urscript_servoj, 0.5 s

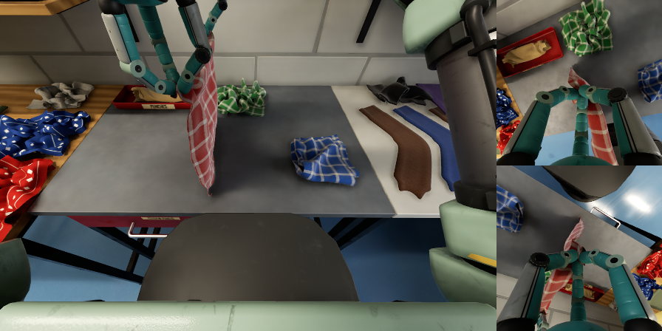R joints 125 -4 -73 80 -108 137 135, 342 101 1073, -1 0 -100, 4 100 0, 2, tips 0 -10 143, 5 5 142, -10 2 143. L joints 130 16 -105 67 -103 110 -67, 592 99 1072, 31 0 -95, 17 -98 6, 2, tips 0 8 143, 2 -8 143, -11 0 144. Torso joints 174. Base. Head 0 52. Camera 101 2 1203, 62 0 -79, 0 -100 0
servoj([2.1796, -0.0730, -1.2782, 1.3899, -1.8889, 2.3898, 2.3516]) # right
rq_move(251) # right
set_thumb([0.000, -0.010, 0.143]) # right
set_index([0.005, 0.005, 0.142]) # right
set_middle([-0.010, 0.002, 0.143]) # right
servoj([2.2650, 0.2712, -1.8350, 1.1618, -1.7973, 1.9163, -1.1618]) # left
rq_move(251) # left
set_thumb([0.000, 0.008, 0.143]) # left
set_index([0.002, -0.008, 0.143]) # left
set_middle([-0.011, 0.000, 0.144]) # left
set_torso([0.174])
set_base([0.000, 0.000, 0.0000])
set_head([0.0016, 0.8999])

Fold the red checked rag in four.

servoj([2.0689, 0.0335, -1.2460, 1.6204, -1.9040, 2.3451, 2.4853]) # right
rq_move(225) # right
set_thumb([0.000, 0.009, 0.130]) # right
set_index([-0.017, -0.010, 0.123]) # right
set_middle([0.017, -0.010, 0.122]) # right
servoj([2.1958, 0.2176, -1.8135, 1.1921, -1.8023, 1.8686, -1.0500]) # left
rq_move(216) # left
set_thumb([0.000, -0.011, 0.130]) # left
set_index([-0.020, 0.012, 0.121]) # left
set_middle([0.020, 0.012, 0.120]) # left
set_base([0.000, 0.000, 0.0001])
